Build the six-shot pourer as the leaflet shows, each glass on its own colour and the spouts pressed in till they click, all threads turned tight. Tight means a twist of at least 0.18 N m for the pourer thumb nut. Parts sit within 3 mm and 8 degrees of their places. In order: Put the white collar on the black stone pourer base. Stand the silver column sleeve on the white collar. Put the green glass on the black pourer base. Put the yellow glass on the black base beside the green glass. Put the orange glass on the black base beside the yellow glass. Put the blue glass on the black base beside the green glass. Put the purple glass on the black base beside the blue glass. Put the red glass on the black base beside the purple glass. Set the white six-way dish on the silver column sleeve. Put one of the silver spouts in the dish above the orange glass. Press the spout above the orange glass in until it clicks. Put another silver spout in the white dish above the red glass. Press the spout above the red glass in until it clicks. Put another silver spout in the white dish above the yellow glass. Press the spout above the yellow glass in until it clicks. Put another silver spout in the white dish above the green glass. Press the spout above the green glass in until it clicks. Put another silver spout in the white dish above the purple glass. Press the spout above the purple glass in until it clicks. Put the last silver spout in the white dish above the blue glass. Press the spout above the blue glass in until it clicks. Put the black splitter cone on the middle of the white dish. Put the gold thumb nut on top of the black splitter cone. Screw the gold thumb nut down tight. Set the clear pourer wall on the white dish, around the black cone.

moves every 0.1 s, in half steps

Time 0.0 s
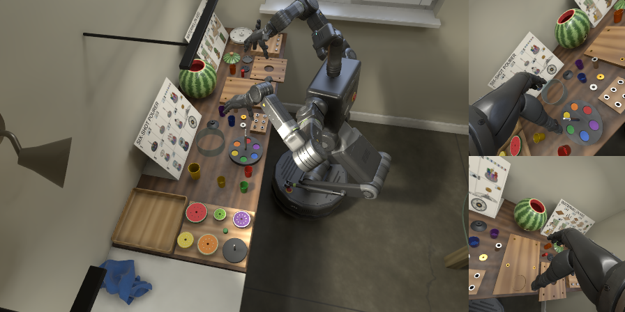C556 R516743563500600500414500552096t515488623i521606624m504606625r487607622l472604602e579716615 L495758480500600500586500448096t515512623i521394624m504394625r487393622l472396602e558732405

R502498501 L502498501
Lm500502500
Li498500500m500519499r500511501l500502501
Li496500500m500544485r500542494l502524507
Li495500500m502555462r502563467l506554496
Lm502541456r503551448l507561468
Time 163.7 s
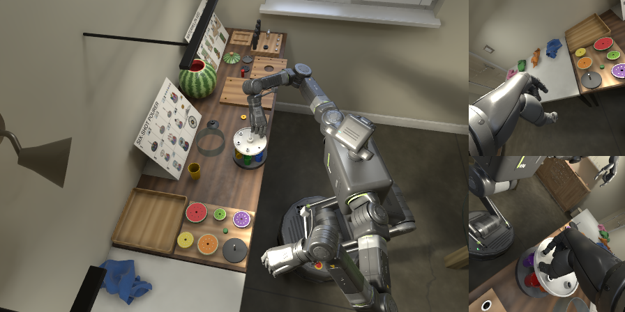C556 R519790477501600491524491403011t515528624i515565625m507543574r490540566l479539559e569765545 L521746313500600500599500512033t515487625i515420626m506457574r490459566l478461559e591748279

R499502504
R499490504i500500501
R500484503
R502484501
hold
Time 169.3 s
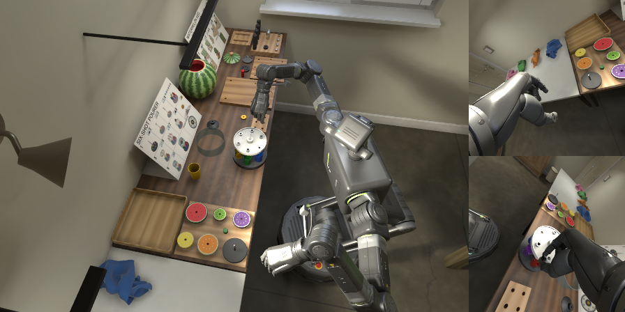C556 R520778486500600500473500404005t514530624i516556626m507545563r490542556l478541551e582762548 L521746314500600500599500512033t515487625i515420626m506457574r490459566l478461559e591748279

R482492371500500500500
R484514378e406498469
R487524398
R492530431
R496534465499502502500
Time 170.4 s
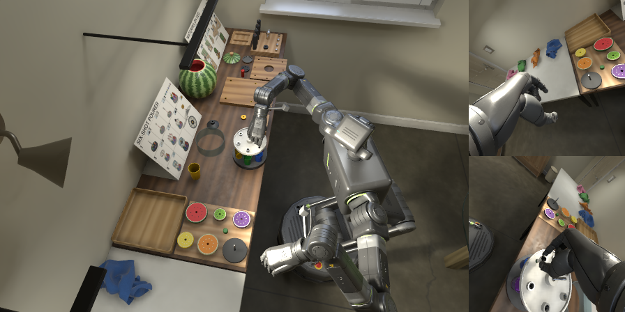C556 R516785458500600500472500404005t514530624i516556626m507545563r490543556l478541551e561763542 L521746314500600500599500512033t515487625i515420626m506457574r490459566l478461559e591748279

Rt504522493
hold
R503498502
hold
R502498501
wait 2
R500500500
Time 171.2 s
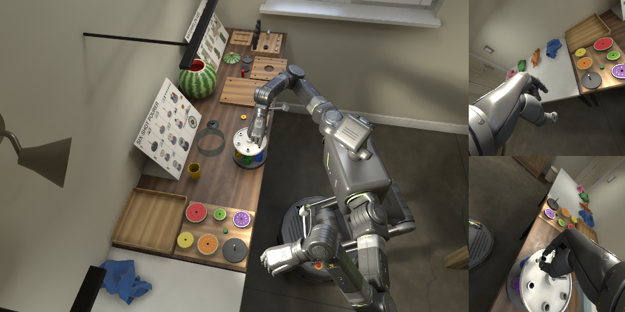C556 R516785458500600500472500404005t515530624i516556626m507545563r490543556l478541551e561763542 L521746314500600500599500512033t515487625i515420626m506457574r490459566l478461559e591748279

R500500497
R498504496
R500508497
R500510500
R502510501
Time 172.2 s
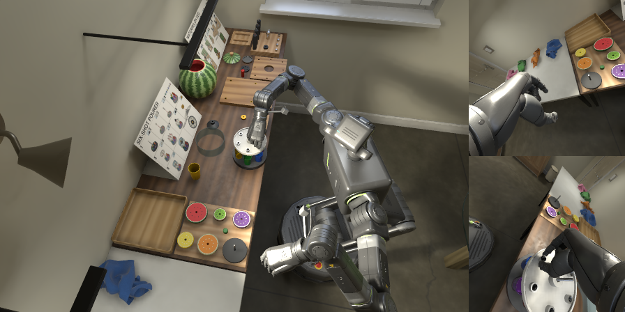C556 R516790457500600501472501404005t516530624i516556626m507545563r490543556l478541551e561765542 L521746314500600500599500512033t515487625i515420626m506457574r490459566l478461559e591748279

R502510501
hold
hold
hold
Rt501511497i501490497
Rt500499500i500499500
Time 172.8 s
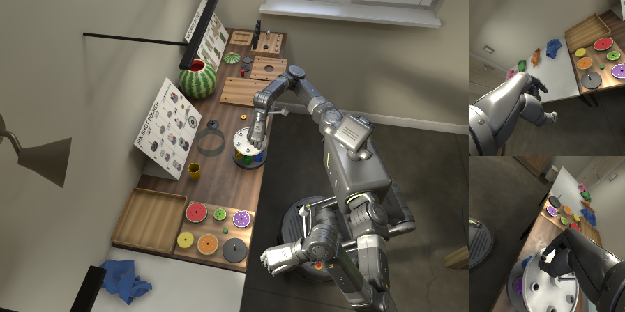C556 R516791457500600500472500404005t517530624i516556626m507545563r490543556l478541551e562765542 L521746314500600500599500512033t515487625i515420626m506457574r490459566l478461559e591748279

Ri500501500
Rt500498500i500501499
Rt500499500i500502500
Rt500498500i500502500
Rt500495500i499508500m500499504r500498504l500500502
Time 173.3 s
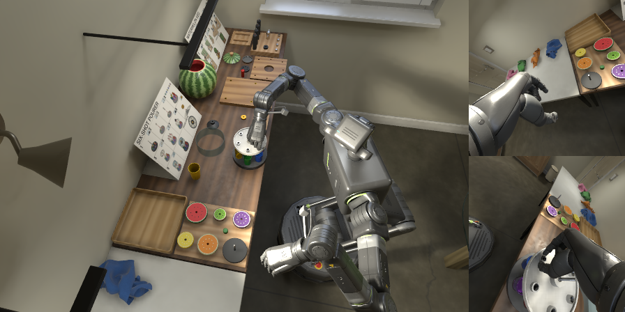C556 R516791458500600500472500404009t516528625i516559626m507545563r490543556l478541551e562765542 L521746314500600500599500512033t515487625i515420626m506457574r490459566l478461559e591748279

Rt499497500i499507499l500499503
Rt499500500m500498505r500498507l501498506
Rt499503500m500500506
R501494498l500500503
R501486498m499501504r500500502l500500502
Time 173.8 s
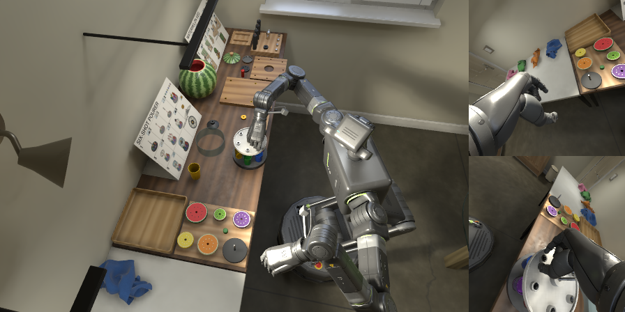C556 R516791458500600500472500404012t515527625i515565625m507543571r490541563l479540557e562765542 L521746314500600500599500512033t515487625i515420626m506457574r490459566l478461559e591748279

R504480505r500500502l500500502
R508480516m500500502r500500502
R509486524m500500502
R511496526i500499500
R508506519
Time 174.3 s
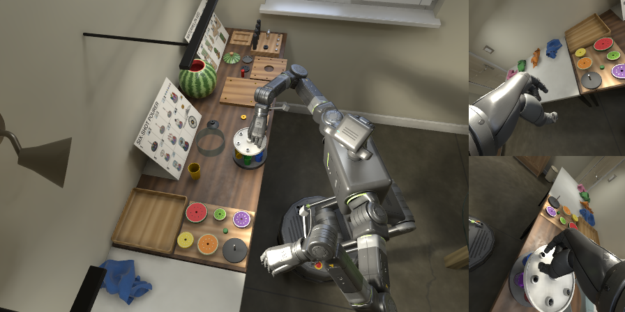C556 R517787461500600500472500404012t515527625i515567625m506543574r490541565l478540559e565764544 L521746314500600500599500512033t515487625i515420626m506457574r490459566l478461559e591748279

R506514509
R502518504
R502522501
R500528503
R501528506
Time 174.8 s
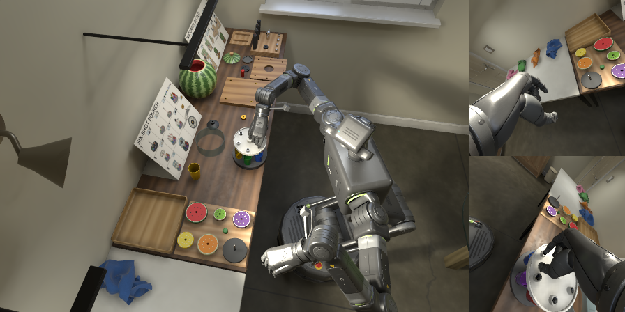C556 R518789462499600499472499404012t515527625i515565624m506543574r490541565l478540559e568764545 L521746314500600500599500512033t515487625i515420626m506457574r490459566l478461559e591748279

hold
Ri500502502
R501522506
R501512506
R501502506i500503502
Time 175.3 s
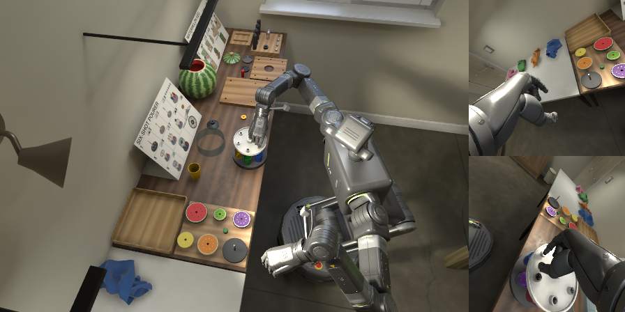C556 R518789462498600498472498404011t515527625i515564625m506543574r490541565l478540559e568764545 L521746313500600500599500512033t515487625i515420626m506457574r490459566l478461559e591748279

R502490504
R500486503i499502501
R502488501i499501500
Ri500499499
hold
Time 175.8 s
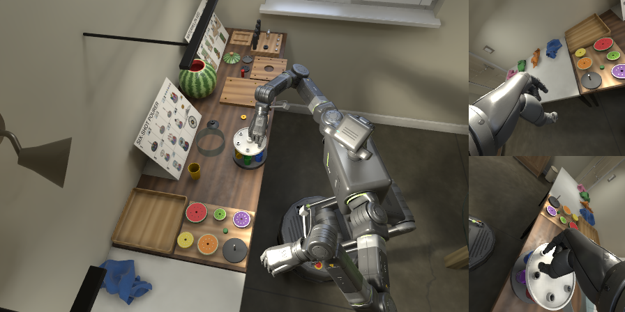C556 R518787463500600500472500404013t515527625i515567626m506543574r490541565l478540559e566764544 L521746314500600500599500512033t515487625i515420626m506457574r490459566l478461559e591748279

Ri500499499
R502496501t500499500i500501500
R505486514501502498500t500493500i500507500
R506476532500508497500t500489500i500511500
R510470563496516495500
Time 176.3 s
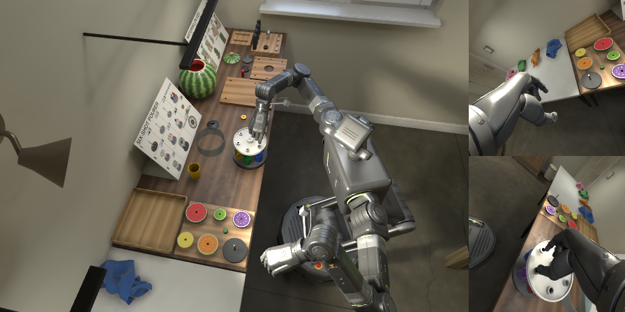C556 R518785465501600501470501405021t515521625i515572626m506544574r490541565l478540559e568764545 L521746314500600500599500512033t515487625i515420626m506457574r490459566l478461559e591748279

R508470589496524492500
R483478605496530489500
R451486605494532488500
R421494601494534488500
R406498595493534490500
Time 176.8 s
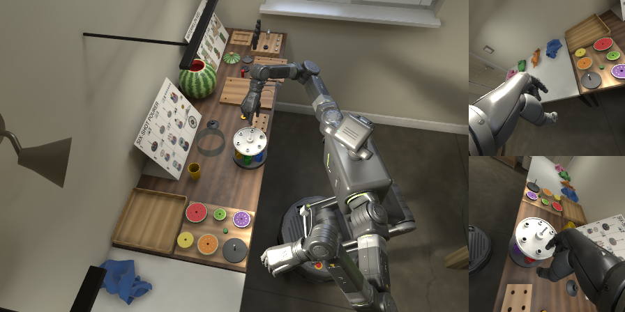C556 R509780492510599493444500417029t515516625i515577626m506543574r490541565l478540559e579763548 L521746314500600500599500512033t515487625i515420626m506457574r490459566l478461559e591748279

R401506588493532490500
R400514583493532490500
R398528576493534492500e446506485
R398540566493534492500e446504482
R399554554492534494500
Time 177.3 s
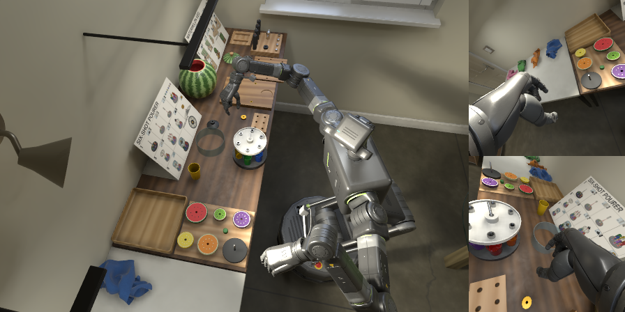C556 R483786511515597481423500436029t515516625i515577626m506543574r490541565l478540559e567764544 L521746314500600500599500512033t515487625i515420626m506457574r490459566l478461559e591748279

R400566543492534494500
R401576535492532494500
R406578529492532494500
R418574523492528497500
R434564518494524498500
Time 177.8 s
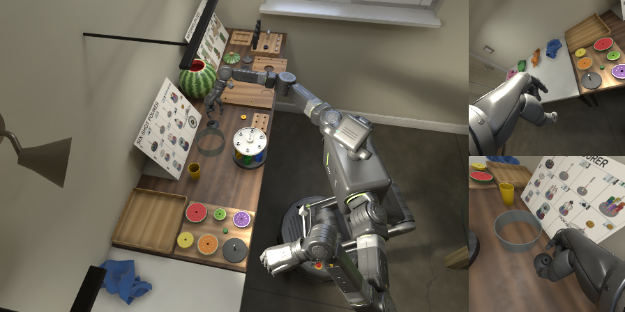C556 R460805519514594470409500459029t515516625i515577626m506543574r490541565l478540559e552769537 L520746314500600500599500512033t515487625i515420626m506457574r490459566l478461559e591748279

R458552509498514499500
R482540501500506500500
R494522498
hold
hold
hold
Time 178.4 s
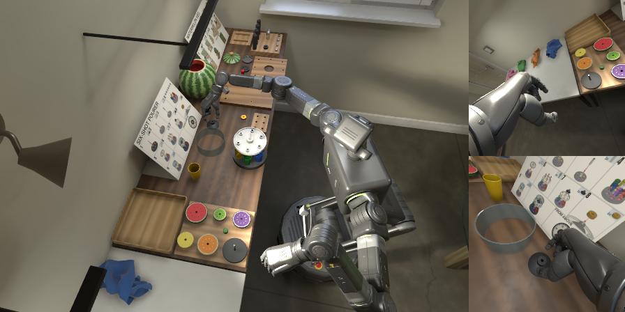C556 R456812520513594468407500463029t515516625i515577626m506543574r490541565l478540559e547773533 L521746314500600500599500512033t515487625i515420626m506457574r490459566l478461559e591748279

hold
hold
R502496497
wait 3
R503506500500502500500t500507500i500495500
R503514500
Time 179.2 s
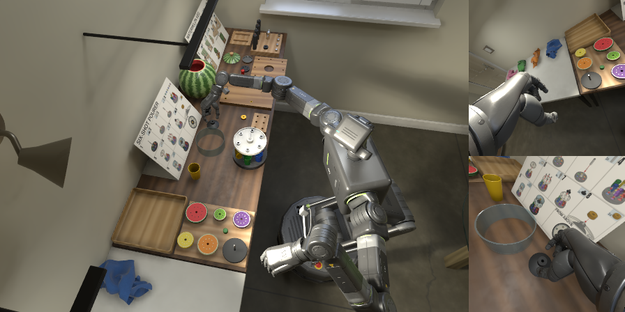C556 R456812520513594468407500463027t515517625i515576626m506543574r490541565l478540559e547773533 L521746314500600500599500512033t515487625i515420626m506457574r490459566l478461559e591748279

R503520500t500507500i500495500
R502522501t500505500i500495500
R502520501t500505500i500495500
R501514498t500505500i500494500
Rt500505500i500494500
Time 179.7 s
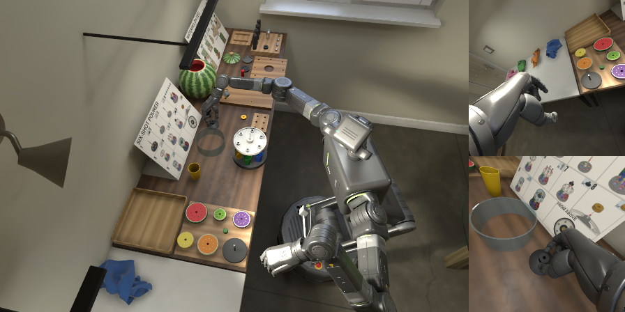C556 R456817520513594468407500464015t515526625i516569626m506543574r490541565l478540559e548775533 L520746314500600500599500512033t515487625i515420626m506457574r490459566l478461559e591748279

Rt500505500i500494500
Rt500505500i500494500
Rt500504499i500495499
Rt500510496i501489496m500500498r500500498l500500498
Rt501517494i502484494m500500497r500500497
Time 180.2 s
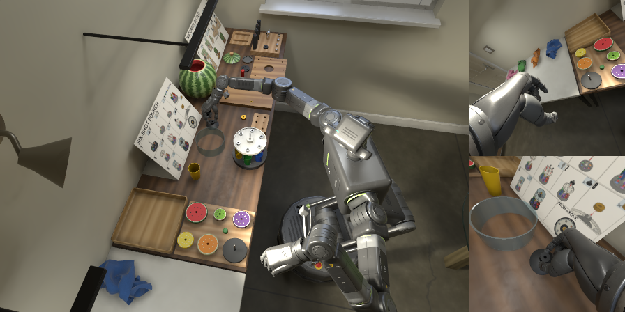C556 R456818520513594468407500464009t515530625i515564626m506543574r490541565l478540559e548775533 L521746314500600500599500512033t515487625i515420626m506457574r490459566l478461559e591748279

Rt502518494i503484494m500500497l501500497
R504486501i503484495m500500497r500500497
R507464498t502512497i502489497m500500497r500500497l501501498e505482506
R520438493t502508498i500493498m500500497l501501498e520472517
R543420483m500500497r500500497l500500498
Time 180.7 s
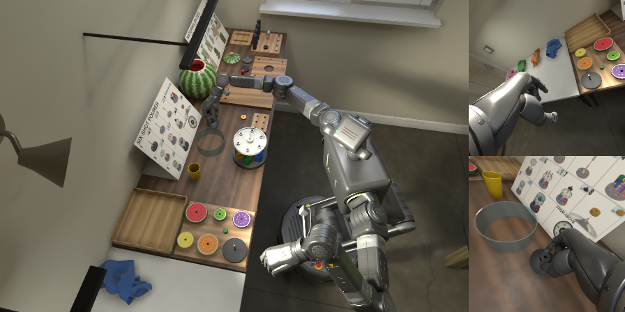C556 R458812519513594468407500464008t514530624i516563625m506544569r490541561l479540555e550772535 L520746314500600500599500512033t515487625i515420626m506457574r490459566l478461559e591748279

R563406473m500500497l500500498
R578396466t502510498i502491498m500500497r500501497l500500498
R583388463t502512497i502489497m500500497l500501498
R585388464t502513496i502487496
R584388458t502514496i502485495m500501498r499501499l500501499
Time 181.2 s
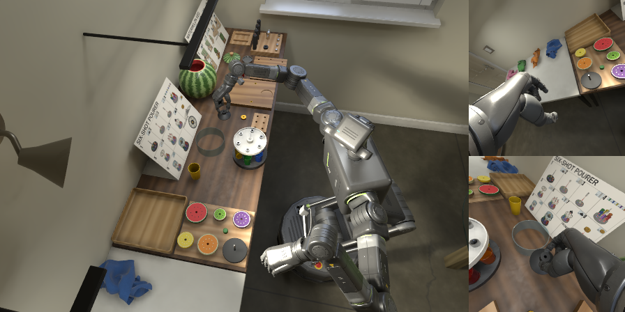C556 R476787511512594469407500464008t515531624i516564626m506544564r490541557l478541552e565765544 L521746314500600500599500512033t515487625i515420626m506457574r490459566l478461559e591748279

R584394448t502516495i502483494l500501499
R583408430t502517495r500501499
R580428410r500501499
R571452389
R561474376
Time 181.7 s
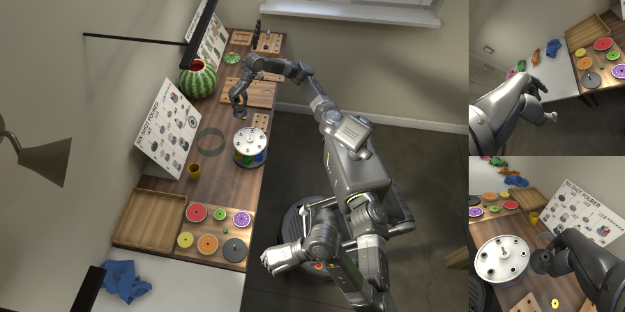C556 R496767492512594469407500464008t515531624i515563625m506545563r490543556l478542551e572762546 L521746314500600500599500512033t515487625i515420626m506457574r490459566l478461559e591748279

R552490379497500500500
R545496391e478490493
R532506421
R518518456
R508524483
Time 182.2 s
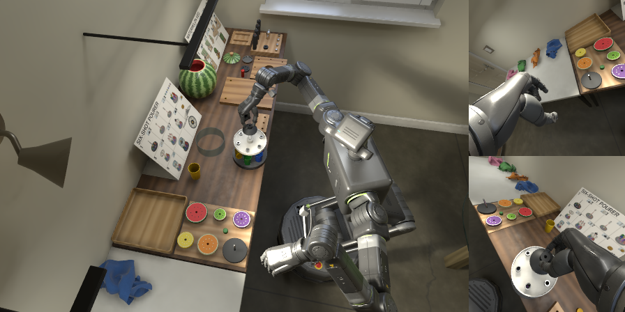C556 R505767469512594468407499464008t515531624i515563625m506545563r490543556l478542551e568761545 L521746314500600500599500512033t515487625i515420626m506457574r490459566l478461559e591748279

R502512497t502511497i502488497m500500499
Rt501507498i501493498
hold
Ri501492498m500500501
hold
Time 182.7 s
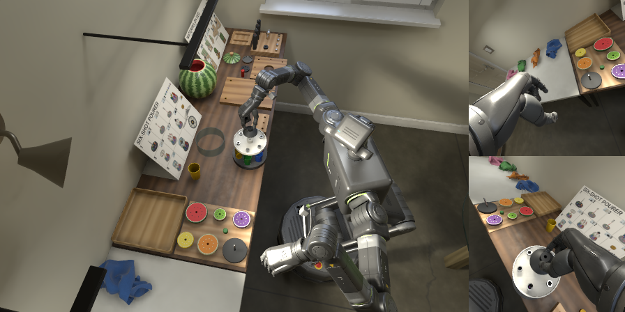C556 R506770468512594468407500464009t515530624i515564625m506545562r490543556l478542551e569761545 L521746314500600500599500512033t515487625i515420626m506457574r490459566l478461559e591748279

hold
R502500501
hold
hold
R502498501
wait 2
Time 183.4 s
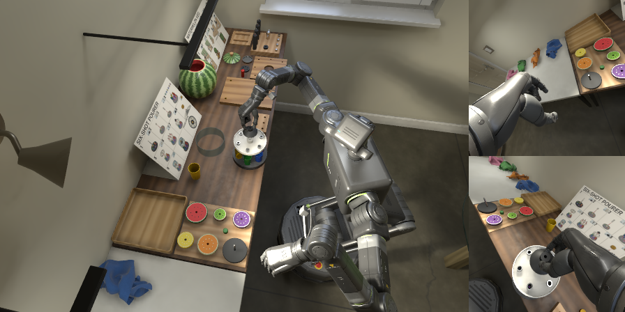C556 R506770469512594468407500464009t515531624i515564626m506545563r490543556l478542551e569761545 L521746314500600500599500512033t515487625i515420626m506457574r490459566l478461559e591748279

R503508500500500503500
R504520498502500504500
R503532500
R502536501
R502540501
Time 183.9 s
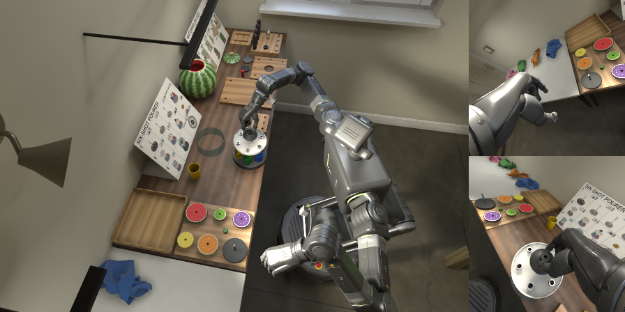C556 R506777468511594469407498464009t515531624i515564626m506545563r490543556l478542551e572762546 L521746314500600500599500512033t515487625i515420626m506457574r490459566l478461559e591748279

R503536500
R503528500
R503520500
hold
R500502500
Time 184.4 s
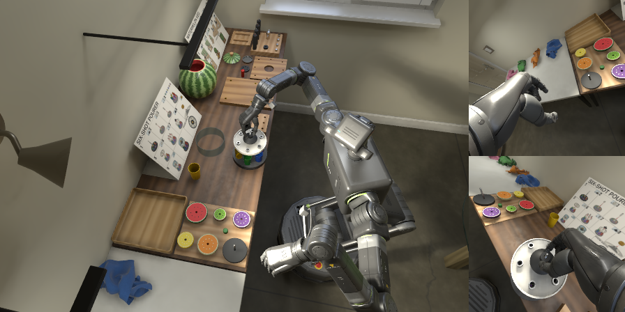C556 R506783468511594468407498464009t515531624i515564626m506545563r490543556l478542551e575763547 L521746314500600500599500512033t515487625i515420626m506457574r490459566l478461559e591748279

hold
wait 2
Rt501504499i501496499
Rt501500500i500499500
Rt500499500i500501500
Rt500498500i500502500
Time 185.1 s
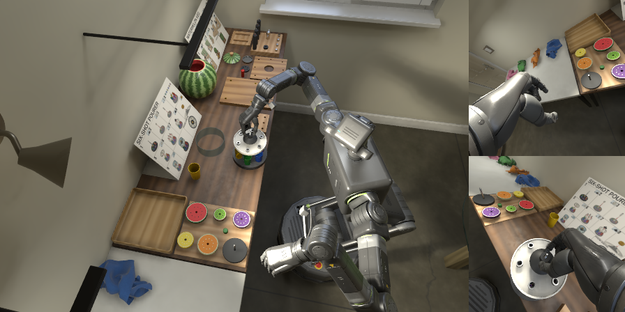C556 R506783468510594469407498464010t515530624i515565626m506545563r490543556l478542551e575763547 L521746314500600500599500512033t515487625i515420626m506457574r490459566l478461559e591748279

Rt500498500i500502500
Rt500497500i500503500
Rt500494500i500506500m500500502r500500503l501498502
Rt500494500m500500506r500499504l500499503
Rr500498507l501498506
Rm500500506l500500504
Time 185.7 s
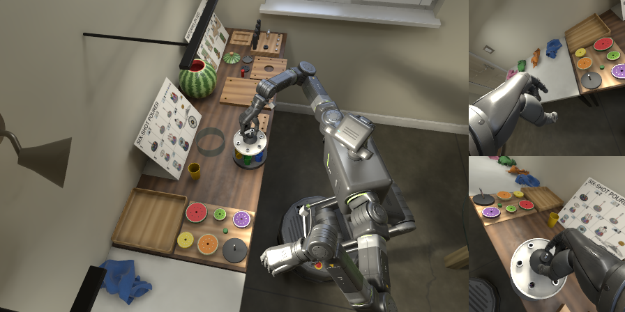C556 R506783468510594469407498464021t515522624i515572626m506545568r490541560l478540554e575763547 L521746314500600500599500512033t515487625i515420626m506457574r490459566l478461559e591748279

Rm500499505r500501503l500499502
Rr500500502l500500502
Rm500499503r500500502
hold
R502488501r500499501l500500501
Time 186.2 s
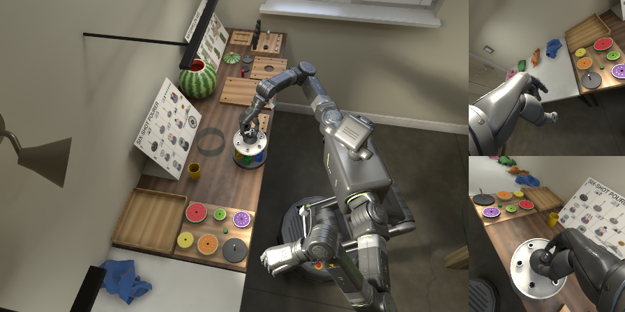C556 R506783468510594469407498464021t515522624i515572626m507543574r490541565l478540558e575763547 L521746314500600500599500512033t515487625i515420626m506457574r490459566l478461559e591748279

R502474501r500499501
R500460500
R501450498
R501450498l501499501
R502458501
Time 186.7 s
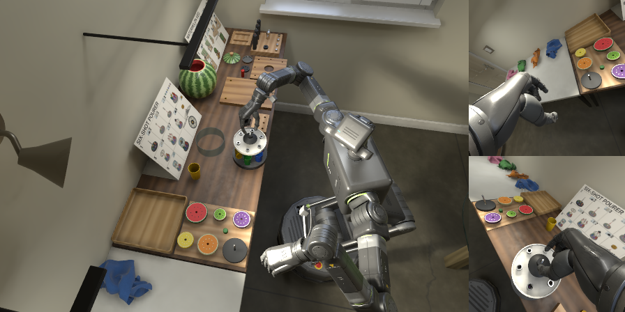C556 R506772468510594469407498464021t515522624i515572626m507543574r490540566l479539559e571762546 L521746314500600500599500512033t515487625i515420626m506457574r490459566l478461559e591748279

R503472500
hold
hold
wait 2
Rt500496501i500505501m499500504
Rt500486502i501515501m499505522
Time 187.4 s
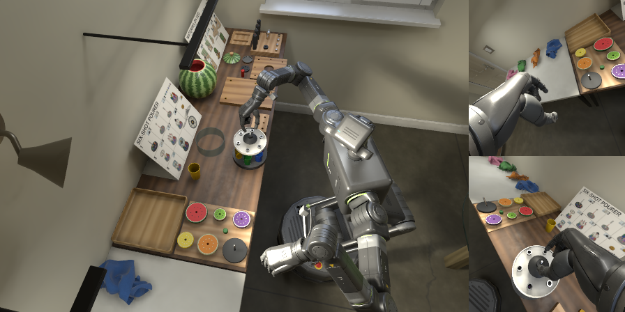C556 R506770468510594469407498464022t515521625i515574626m506543575r490540566l479539560e569762545 L521746314500600500599500512033t515487625i515420626m506457574r490459566l478461559e591748279

Rt500476501i504525500m498527543
Rt500475499i506523499m498552545
Rt500480496i506518497m499552527
Rt500489497i505509498m503538508
Rm502518500
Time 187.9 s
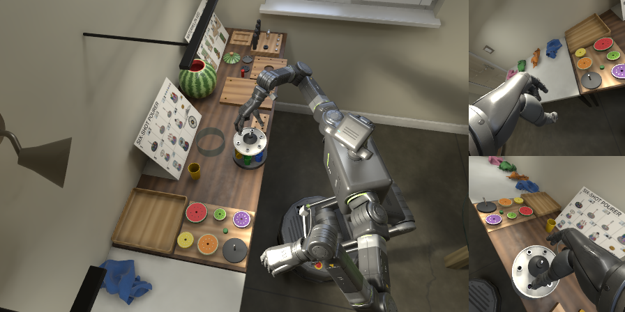C556 R506770468510594469407498464096t515489623i523604625m505602626r490540566l479539560e569762545 L521746314500600500599500512033t515487625i515420626m506457574r490459566l478461559e591748279

hold
hold
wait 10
R499498504t500502501i500499500
R498498523502500501500t500511502i500494501m500494500
R497498548506500502500t500516502i500489501m500488500
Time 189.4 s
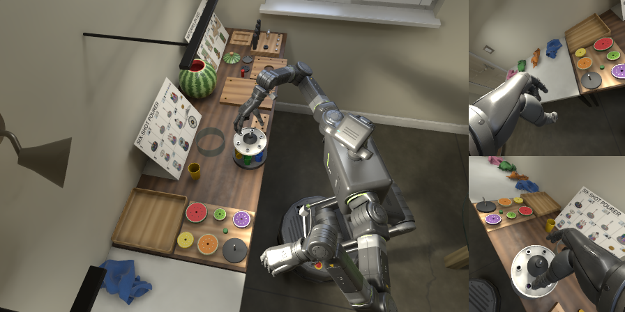C556 R505770470510594469407498464096t515491624i524603625m506605626r490540566l479539560e570762545 L521746314500600500599500512033t515487625i515420626m506457574r490459566l478461559e591748279

R494496578509500504500i500486501
R491498601512500504500t500509500i500488500m500489500
R490512616514500505500t500508500i500489500m500489500
R488528619515500504500t500509500i500490500m501488500
R489552612516500505500t500509500i500489500m501488500e557502511
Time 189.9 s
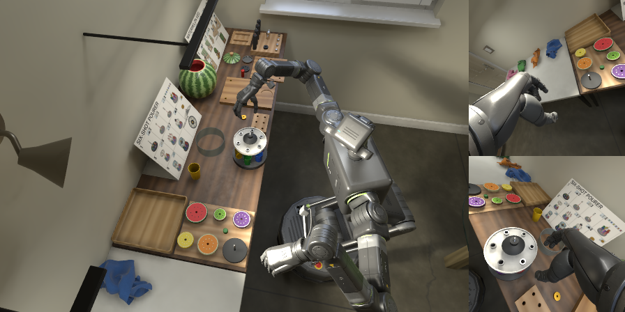C556 R503773495507597479407499464060t515510625i524584626m506586626r490540566l479539560e583762548 L521746314500600500599500512033t515487625i515420626m506457574r490459566l478461559e591748279

R490574600516500505500t500508500i500496500m500489500e554504508
R491592588516500505500t500506500i500495500m500494500e554504505
R493598580515500506500t500502500m500497500e548500503
R495604576515500506500t500499499i500499499m500499499
R495602574515500506500t500505499i500497499m500496499r500500499l500500499
